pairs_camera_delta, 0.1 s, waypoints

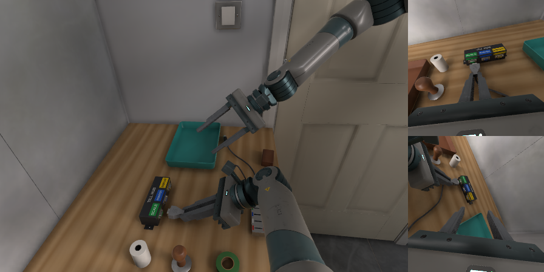R 13 11 714, -77 58 24, -57 -81 15, 69. L -48 218 656, -78 41 47, 18 -58 80, 12. Camera 587, -5 -81 -59

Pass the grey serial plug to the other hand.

R: position x=-1 y=+0 z=+2 rotation rx=+0.4 ry=+0.1 rz=+0.2 | L: position x=-3 y=+6 z=+1 rotation rx=+0.9 ry=-0.9 rz=-2.0 grip=-11
